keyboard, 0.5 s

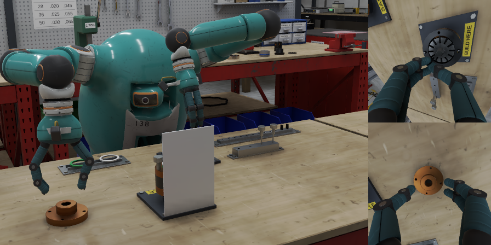R -261 383 963, 2 99 -15, -98 -1 -20, 58, tips 0 -38 145, 12 37 146, -12 37 146. L 26 349 1323, 19 94 -28, -22 32 92, 0, tips 0 5 144, 12 -6 146, -12 -2 145. Base. Camera 1320, 0 26 97, 100 2 0

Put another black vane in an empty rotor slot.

L> d2 f9 s4 i1 e2 j1
